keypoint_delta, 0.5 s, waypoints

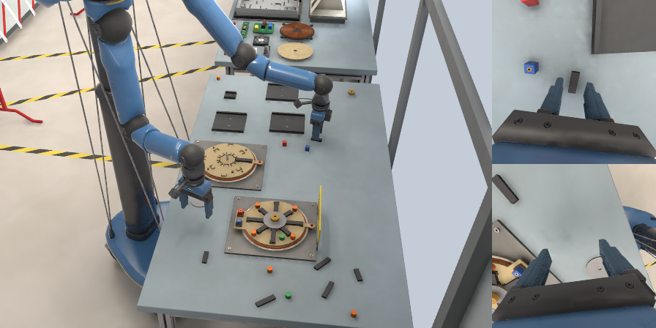R -162 1244 1232, 0 100 0, -87 0 48, 84. L 281 1281 1686, -1 100 0, 34 0 94, 38. Base. Camera 2174, 0 65 76, 100 0 0

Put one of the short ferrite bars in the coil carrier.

R500500500 L499516500502500500502500500 B500500500
